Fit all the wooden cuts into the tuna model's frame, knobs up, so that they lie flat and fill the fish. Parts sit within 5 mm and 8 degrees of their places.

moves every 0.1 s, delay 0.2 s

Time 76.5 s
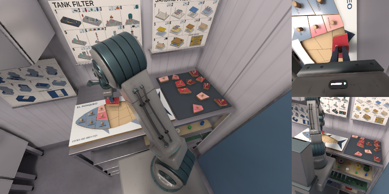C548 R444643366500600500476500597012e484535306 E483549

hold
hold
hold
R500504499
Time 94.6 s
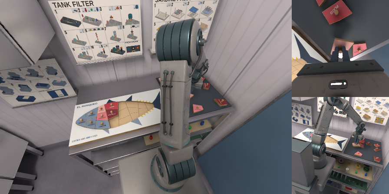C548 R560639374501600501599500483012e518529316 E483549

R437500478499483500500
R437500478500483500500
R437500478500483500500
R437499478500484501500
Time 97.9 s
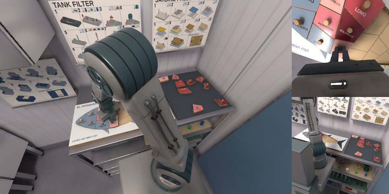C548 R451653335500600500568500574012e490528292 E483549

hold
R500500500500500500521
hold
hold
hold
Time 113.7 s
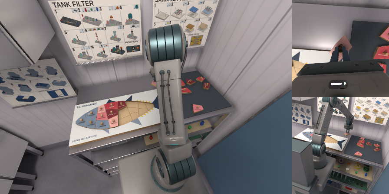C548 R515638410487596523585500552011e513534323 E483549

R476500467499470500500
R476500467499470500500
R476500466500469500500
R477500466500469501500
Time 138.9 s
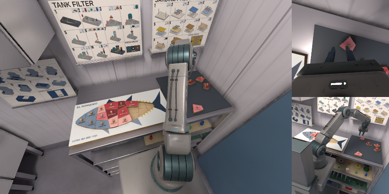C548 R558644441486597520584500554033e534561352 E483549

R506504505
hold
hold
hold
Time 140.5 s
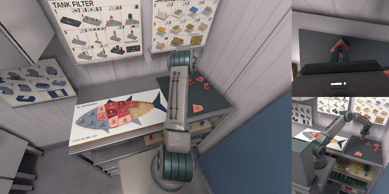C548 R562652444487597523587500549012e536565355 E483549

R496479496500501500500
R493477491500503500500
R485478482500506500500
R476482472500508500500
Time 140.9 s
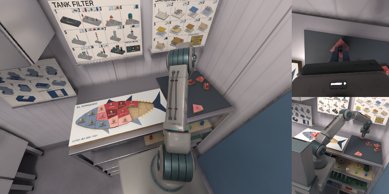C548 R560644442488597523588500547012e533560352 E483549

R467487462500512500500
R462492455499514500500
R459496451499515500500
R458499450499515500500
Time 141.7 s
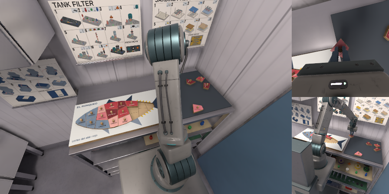C548 R530638406498596526600500509012e510533321 E483549

R459500451499515500500
R458500451499515500500
R459500451499516500500
R459500451499516500500e501490462
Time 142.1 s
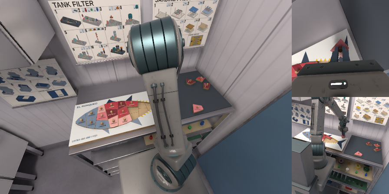C548 R512638385503596526599500487012e503526302 E483549

R458500451500516500500e510490467
R459500452500515500500e509492471
R463502456500514500500e502496477
R467505462499513500500e497499483
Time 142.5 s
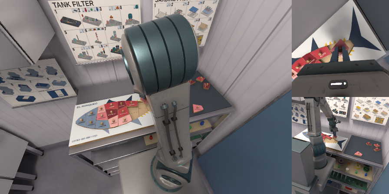C548 R495639364509596525594500465012e505522287 E483549

R474509470499510500500
R481512476500508500500
R487514484500505500500
R492512491500503501500
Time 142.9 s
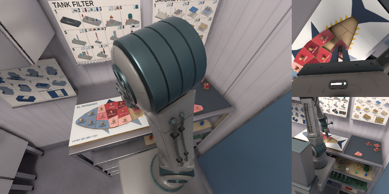C548 R484642350513596523587500451012e502522281 E483549

R496508496
hold
hold
hold
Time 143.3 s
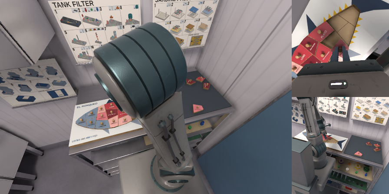C548 R481646348513597522586500449012e498523281 E483549

R502499501
R503500502
R502504502500501500500
R501508501
R500509500
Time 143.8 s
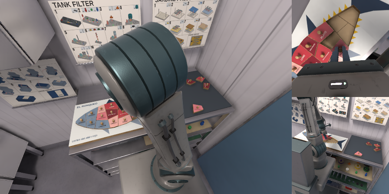C548 R482646348513597522586500448012e497523282 E483549

R500509500
R500509498
R499507497
R499505498
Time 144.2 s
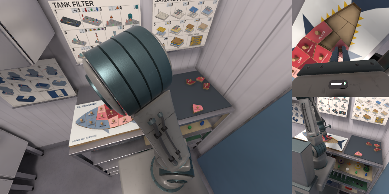C548 R482650348513597522585500448012e493525283 E483549

R500503499
R500502500
hold
hold
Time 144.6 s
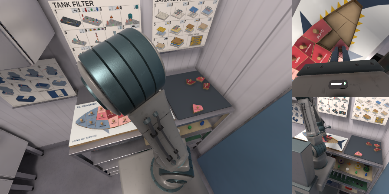C548 R482652348513597522585500448012e492525283 E483549

R500501500500500499521
hold
hold
hold
hold
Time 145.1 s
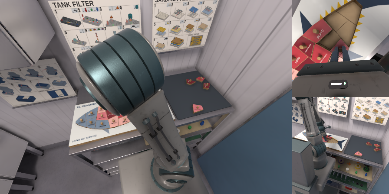C548 R482652348514596522585500448012e492525283 E483549

hold
R500495500
R500487500
R504483501
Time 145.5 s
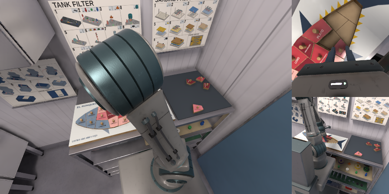C548 R482651347514596522585500448033e492525283 E483549

R509483504500501501500
R519486510499502501500
R531490516499503500500
R542494521499505500500
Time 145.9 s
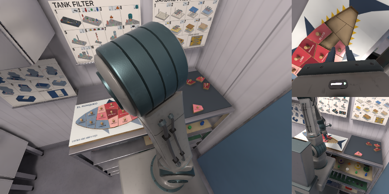C548 R486644349513597522585500447033e501522282 E483549

R552498526499506500500
R557500529499506501500
R559500529499506501500
R559500529499507501500
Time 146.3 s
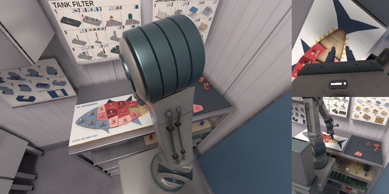C548 R506643360514597519580500441033e505522289 E483549

R559500529499507500500
R559500530499507500500
R559500530499506501500
R559500529499506501500
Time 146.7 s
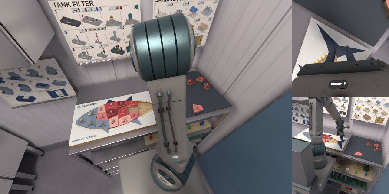C548 R532643373515598516574500433033e507525302 E483549

R559500529500507501500
R559500529500507500500
R559500529499506500500
R559500530499506501500
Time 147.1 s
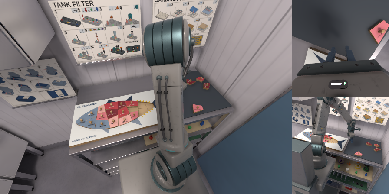C548 R557643385514598513567500426033e514531318 E483549

R559500530500507501500e524524538
R559499529500507501500e526526536
R558499529500506501500
R558500529500506501500
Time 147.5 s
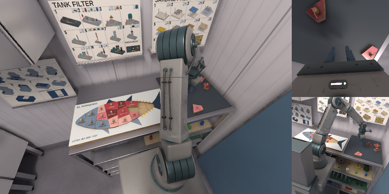C548 R582643398514599510560500420033e524541335 E483549

R559500529499507501500
R555500528499507501500
R548500524500505500500
R538502519501504500500
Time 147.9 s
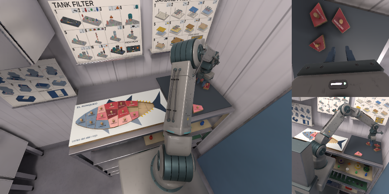C548 R606643410512599507552499414033e540555347 E483549

R528504514501503500500
R519506510500502500500
R511507507
R506505504501501500500
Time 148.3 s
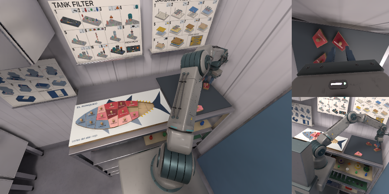C548 R619645417512599506548499412033e551567352 E483549

hold
hold
R499500500
hold
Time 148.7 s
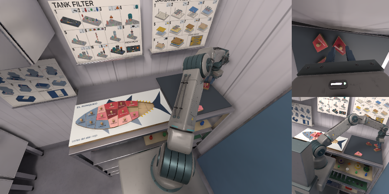C548 R621646418512599507547500412033e553568353 E483549

hold
R500508499
R499515499
R499517500
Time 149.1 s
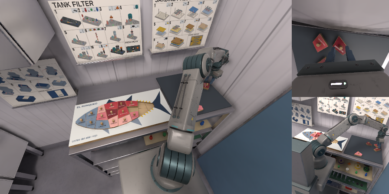C548 R621647418512599507547500412033e553569353 E483549

R500513500
R500508500
R500504500500500500467
R500501500
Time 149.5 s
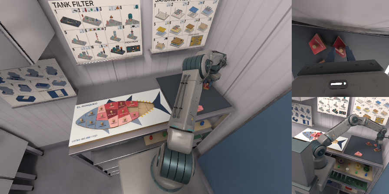C548 R620653418512599507547500412033e553571354 E483549

hold
hold
R500499500
R500492500
R499483499
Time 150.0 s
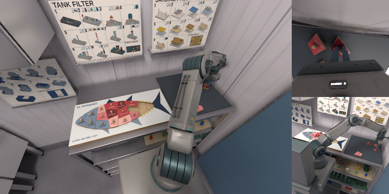C548 R620653418512599507547500412012e553571354 E483549

R495477498500498500500
R489476495500495500500
R478478491499490500500e480475490
R466481487500486500500e472468486
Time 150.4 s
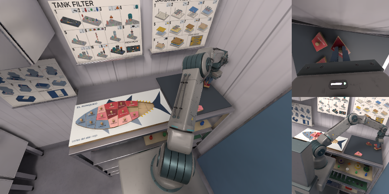C548 R618645417512599507550500413012e551565352 E483549

R453486482500481500500
R444492478499476500500
R440496476499474500500
R439499476499474501500
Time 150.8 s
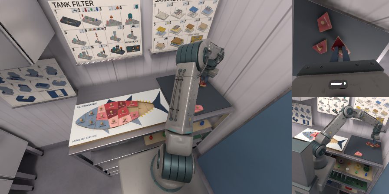C548 R600639410510599510572500430012e538550343 E483549

R439500475499475501500
R440500476500475500500
R440500476500474500500
R440499476499474501500
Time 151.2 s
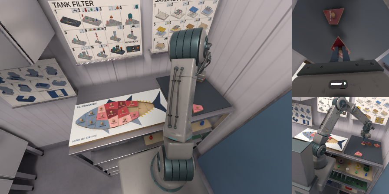C548 R574639399506599513592500462012e528536328 E483549

R440500476499475501500
R440500475500475500500
R439500475500474500500
R440499475499474500500
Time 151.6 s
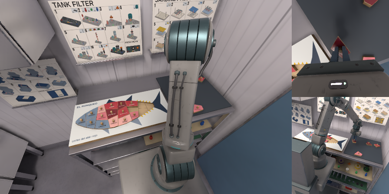C548 R548639388501599514600500499012e523528314 E483549

R440500476499475501500
R440500476500475501500
R440500475500475500500
R440500475500474500500
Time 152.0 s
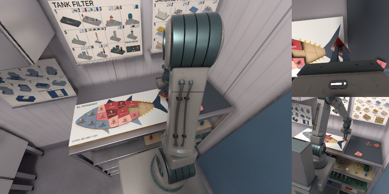C548 R523639378495599513593500536012e520523303 E483549

R440500475499474501500
R441500476499475501500
R446502478500477500500
R453505480500480500500
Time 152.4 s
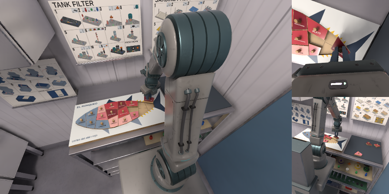C548 R497639367491599510573500568012e517522297 E483549

R463509485500485501500
R472512489500488501500
R481513492500492500500
R489512495500495500500
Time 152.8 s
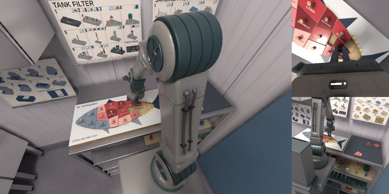C548 R480642360488599508555500584012e513523298 E483549

R495507498
R499502500
R500500500
hold
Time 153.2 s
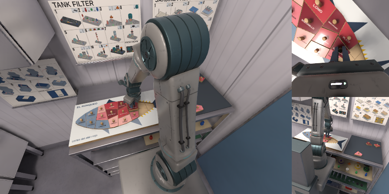C548 R477646359488599507551500586012e511523300 E483549

hold
R500504500
R499508499
R499510500
R500510500
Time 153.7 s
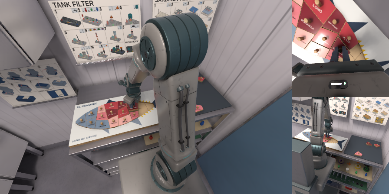C548 R477647359488599507551500586012e511524301 E483549

R500508500e494503505
R500507500e494502504
R500505500
R501504501
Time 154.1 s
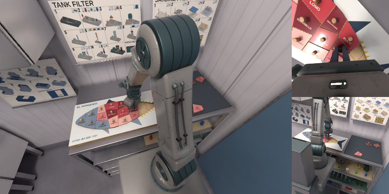C548 R477651359488599507551500586012e509525304 E483549

hold
R500500500
hold
hold
R500500500500500500521
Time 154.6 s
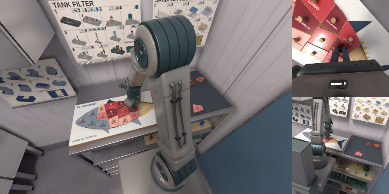C548 R477652359488599507551500586012e508525304 E483549

hold
hold
R500500500
R500496500
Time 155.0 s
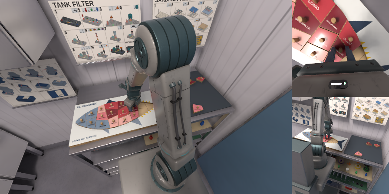C548 R477652359488599507551500586033e508525304 E483549

R500488500
R504482500500501500500
R510482500500503500500
R520486501499507499500
R532491501499511499500
